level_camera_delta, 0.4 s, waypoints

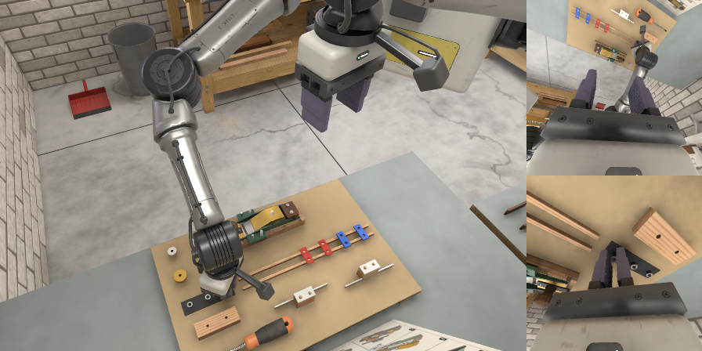R -79 759 335, 0 100 0, -35 0 -94, 11. L 90 306 375, 0 100 0, -79 0 -61, 52. Base. Camera 808, 0 76 65, 100 0 0

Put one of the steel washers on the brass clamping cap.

R567450613500519500497 B500500500
